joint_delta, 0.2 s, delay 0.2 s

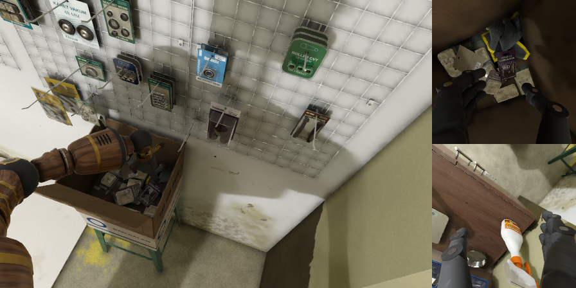R joints 53 0 61 0 -114 -90, 699 -237 1114, 0 0 -100, 0 100 0, 126, tips 0 -75 145, 23 74 147, 0 74 147, -23 74 147. L joints -6 49 73 -129 72 -79, 390 608 838, 2 2 -100, 42 -91 -1, 64, tips 0 42 145, 23 -40 147, 0 -40 147, -23 -40 146. Torso joints 916. Camera 322 77 1884, 29 47 -83, 93 -35 13

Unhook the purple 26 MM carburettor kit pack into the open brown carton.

R500500499500501500500 L350666724517449718501t500500500i500500500m500500500r500500500
